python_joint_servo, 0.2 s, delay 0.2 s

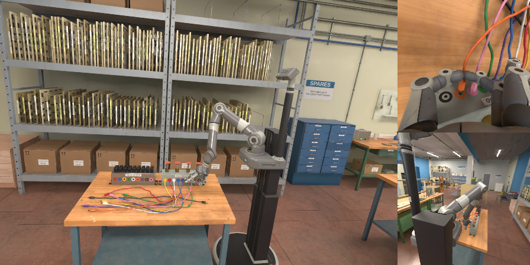R joints 43 56 29 132 37 -32 -54, 506 -75 54, 38 0 -93, 92 8 38, 0, tips 0 -13 159, 30 104 173, 0 9 161, -30 95 176. Torso joints 978. Base. Camera 830 1588 925, -18 -95 -24, -98 16 8
arm.servo_j([0.744, 0.978, 0.510, 2.301, 0.648, -0.558, -0.949])
arm.gripper.move(0.000)
arm.move_thumb(0.000, -0.013, 0.159)
arm.move_index(0.030, 0.104, 0.173)
arm.move_middle(0.000, 0.009, 0.161)
arm.move_ring(-0.030, 0.095, 0.176)
torso.move(0.978)
base.move(0.000, 0.000, 0.000)

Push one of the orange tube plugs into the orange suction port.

arm.servo_j([0.764, 0.976, 0.507, 2.297, 0.634, -0.543, -0.963])
arm.move_thumb(0.000, 0.003, 0.148)
arm.move_index(0.030, 0.108, 0.170)
arm.move_middle(0.000, -0.016, 0.143)
